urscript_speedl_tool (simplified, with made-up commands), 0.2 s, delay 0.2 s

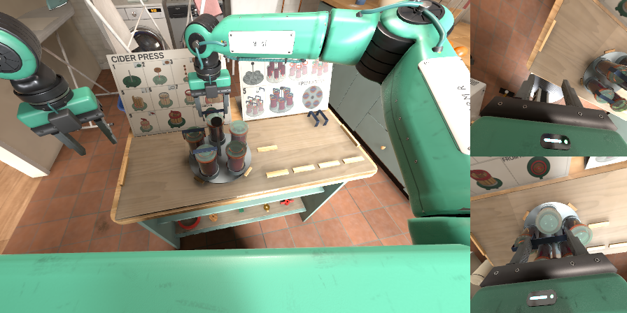R -71 360 455, 0 100 0, 98 0 20, 71. L -327 311 271, 0 100 0, 85 0 52, 57. Camera 540, 0 80 60, 100 0 0

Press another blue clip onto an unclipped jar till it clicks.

right: speedl(in_tool([0.009, 0.002, 0.061, 0.00, 0.00, 0.00]), a=5)
right: rq_move(150)
left: speedl(in_tool([0.000, 0.000, 0.000, 0.00, 0.00, 0.00]), a=5)
left: rq_move(122)
